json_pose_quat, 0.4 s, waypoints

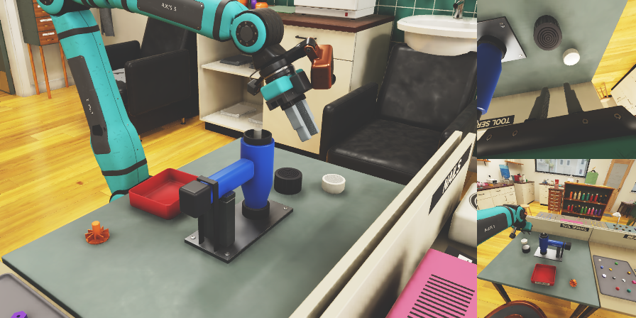R 544 6 144, 56 -1 -83, 2 100 0, 29. Camera 870 -783 477, -48 77 -42, 85 53 1
{"arm": {"position": [0.544, 0.006, 0.144], "rotation": [0.290, 0.008, 0.957, -0.003], "gripper": 0.029}}

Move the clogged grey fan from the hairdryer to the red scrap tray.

{"arm": {"position": [0.485, -0.106, 0.248], "rotation": [0.281, 0.124, 0.951, -0.039]}}
